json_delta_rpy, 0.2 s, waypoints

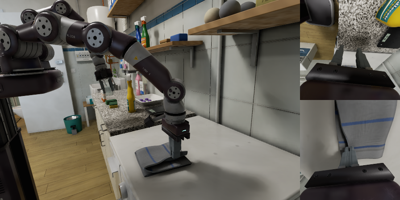R 494 -487 43, 0 5 -100, -2 100 5, 3. L 381 62 203, 14 -22 -96, 99 1 14, 40. Camera 233 -906 357, 38 89 -24, 91 -41 -6

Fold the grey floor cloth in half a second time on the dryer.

{"right": {"position": {"x": 1.8, "y": -6.9, "z": -0.4}, "rotation": {"roll": 0.1, "pitch": 0.1, "yaw": -0.5}, "grip": 0.36}, "left": {"position": {"x": 0.1, "y": -0.4, "z": -0.1}}}
